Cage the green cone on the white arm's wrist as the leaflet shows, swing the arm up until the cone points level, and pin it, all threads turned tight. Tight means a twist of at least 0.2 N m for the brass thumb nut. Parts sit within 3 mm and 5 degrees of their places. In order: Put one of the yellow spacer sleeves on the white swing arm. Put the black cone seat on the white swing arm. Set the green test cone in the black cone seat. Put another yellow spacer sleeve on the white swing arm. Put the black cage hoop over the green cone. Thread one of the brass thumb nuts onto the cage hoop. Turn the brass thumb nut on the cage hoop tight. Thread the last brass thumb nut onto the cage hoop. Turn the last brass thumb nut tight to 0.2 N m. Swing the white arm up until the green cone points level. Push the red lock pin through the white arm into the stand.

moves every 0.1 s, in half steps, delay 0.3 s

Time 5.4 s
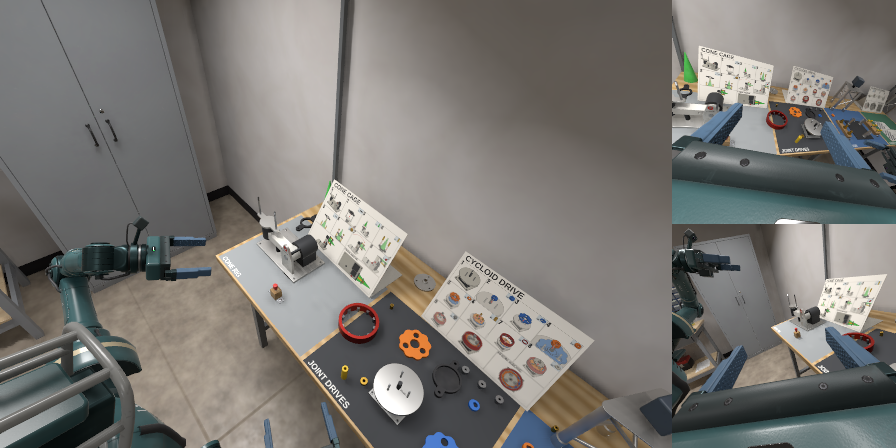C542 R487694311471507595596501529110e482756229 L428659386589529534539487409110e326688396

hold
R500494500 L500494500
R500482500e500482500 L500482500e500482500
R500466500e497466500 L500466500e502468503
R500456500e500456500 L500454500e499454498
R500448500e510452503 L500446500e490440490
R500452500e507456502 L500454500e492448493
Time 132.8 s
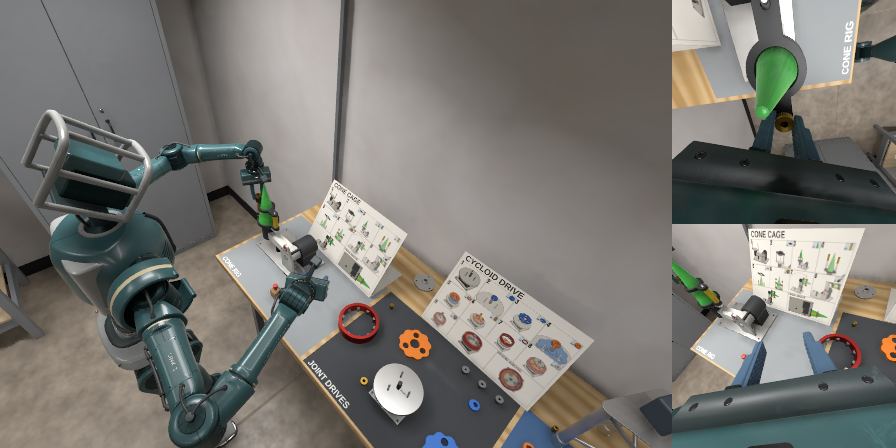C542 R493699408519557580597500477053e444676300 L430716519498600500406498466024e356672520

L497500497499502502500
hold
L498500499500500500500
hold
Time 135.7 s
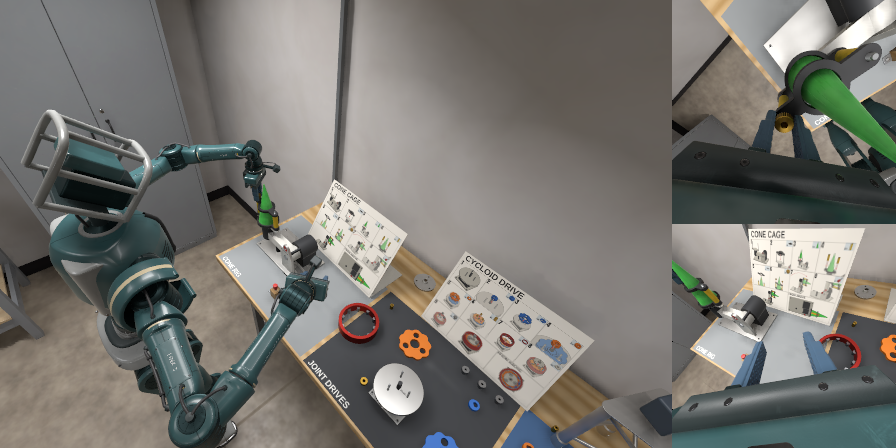C542 R493699408519557580597500477053e444676300 L429716519499600499472499404024e356673521

L500500497499600502500
L500500497496600502500
L497500497496602502500
L497500497497592503510
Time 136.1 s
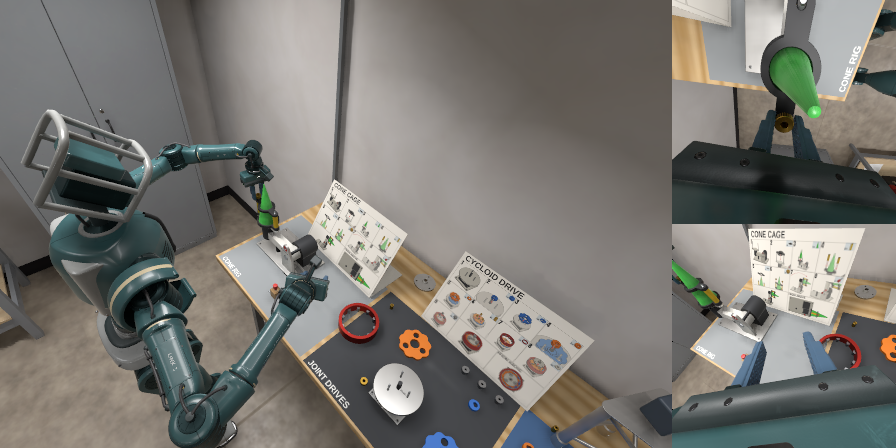C542 R493699408519557580597500477053e444676300 L430716519498600500414498449024e356672520

L497500497499562502507
L498500499499518502500
L500500500500464500500
L500500500500420500500
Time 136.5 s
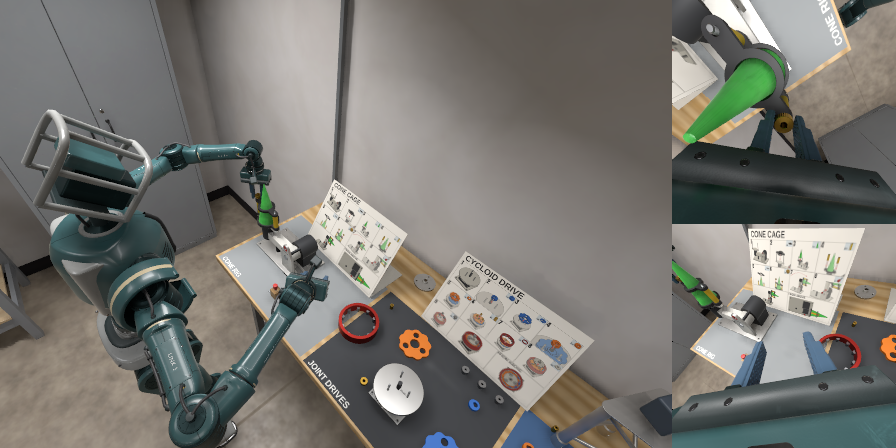C542 R494699408519557580597500477053e444676300 L429716519497600500401498517031e356672520

L500500500502402501500
L500500500502400501500
L500500500503398500500
L500500500503398500500
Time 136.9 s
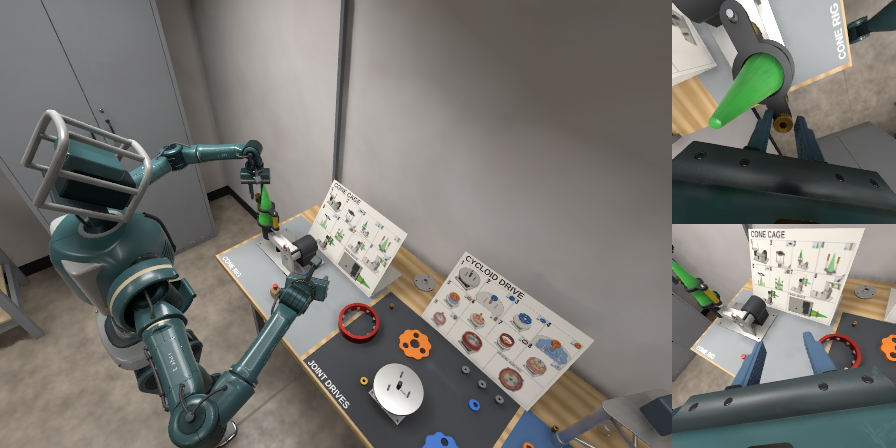C542 R493699408519557580597500477053e444676300 L429716519498600499400498491031e356672520

L500500500503400500500
L500500500503400500500
L500500500503400500500
L500500500501412498486
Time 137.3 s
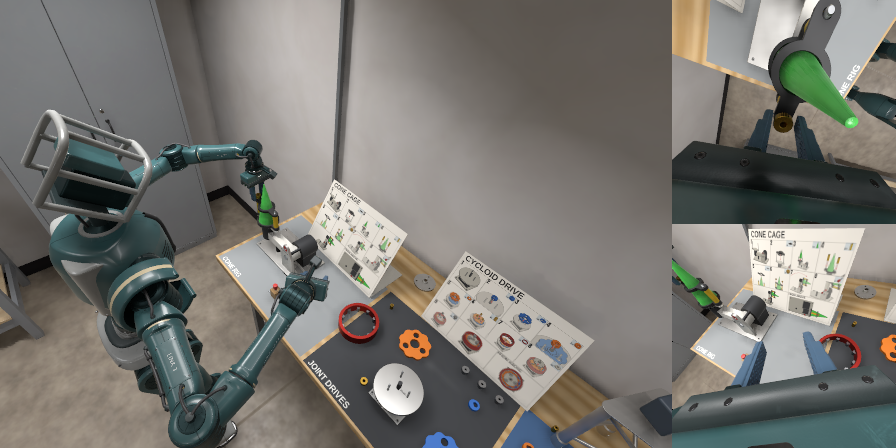C542 R493699408519557580597500477053e444676300 L429716519498600499442498419031e356673520

L500500500500482500500
L500500500499560502500
L501500498497594500500
L501500498497600500500
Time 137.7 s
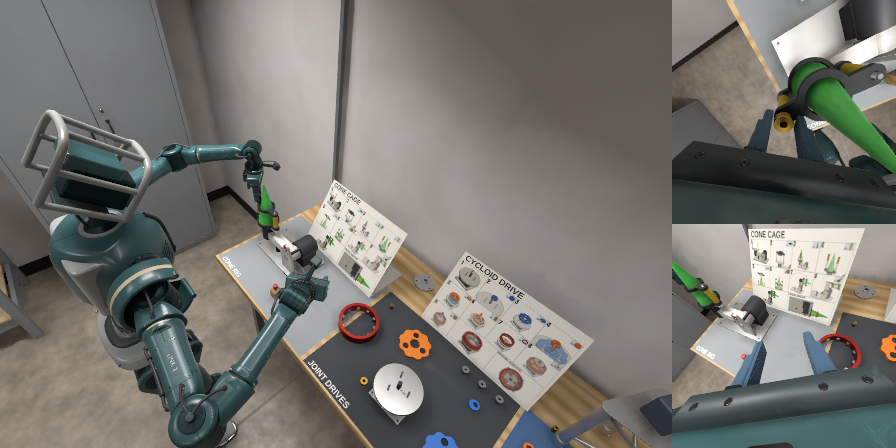C542 R493699408519557580597500477053e444676300 L429716519499600499502499400026e356673521

L501500498497600500500
L500500497497600500490
L500500497497600500500
L500500497497600500500
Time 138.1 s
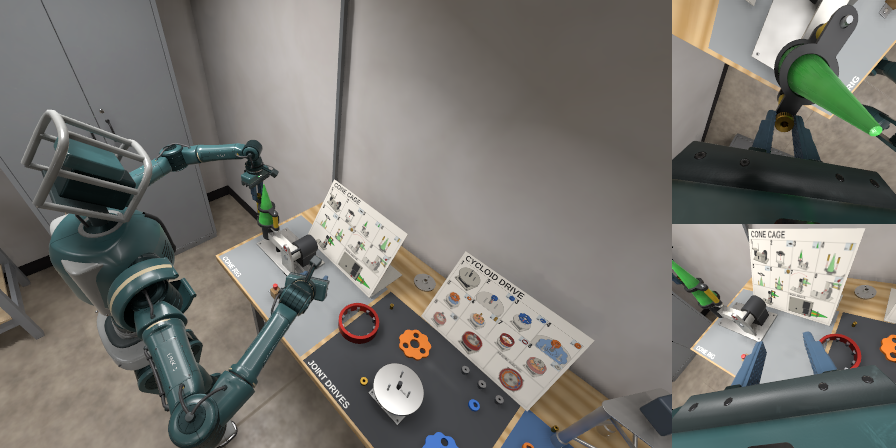C542 R493699408519557580597500477053e444676300 L429716519498600499439498421024e356673520

L498500496496600502500
L498500496496592502500
L498500496499558502500
hold
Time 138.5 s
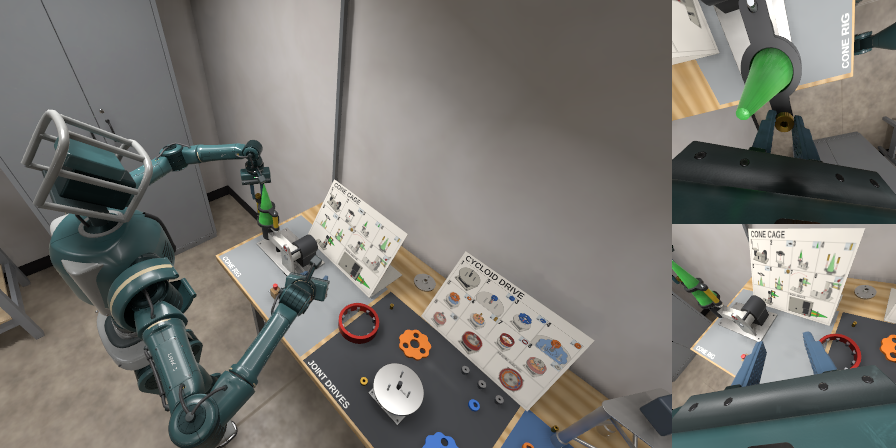C542 R493699408519557580597500477053e444676300 L430716519498600500401498485024e356672520

hold
L498498496499500502500
hold
hold
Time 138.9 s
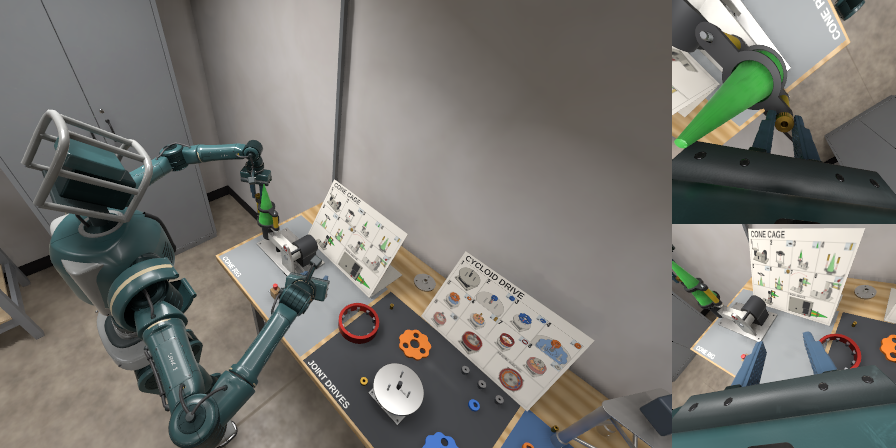C542 R494699408519557580597500477053e444676300 L430716519498600500402498520024e356672520

L498500499500500500500
hold
hold
hold
L500500500500500500500
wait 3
L500500500500500500510
L498500499500502500507
L497500497499496502500
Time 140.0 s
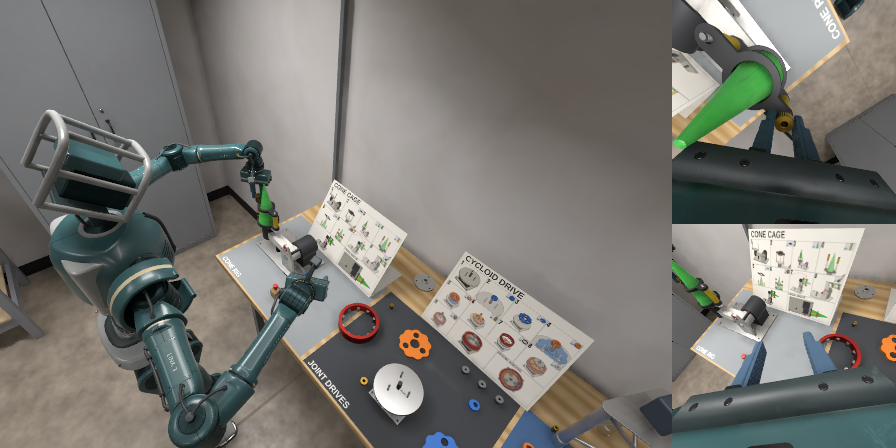C542 R493699408519557580597500477053e444676300 L430716519498600500402498521024e356672520

L497500497499460502500
L500500497502420501500
L500500500503402500500
L500498500503400500500
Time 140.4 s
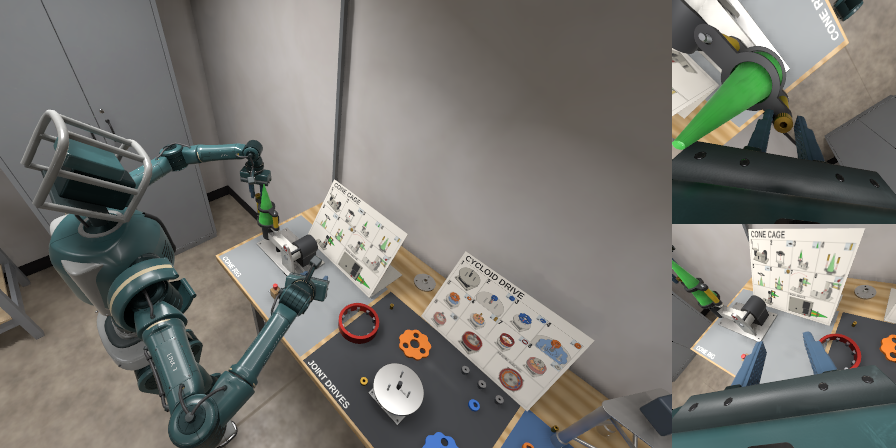C542 R493699408519557580597500477053e444676300 L429716519497600499401498516031e356672520

L500498500503398500500
L500500500503398500500
L500502500503398500500
L500500500503400500500
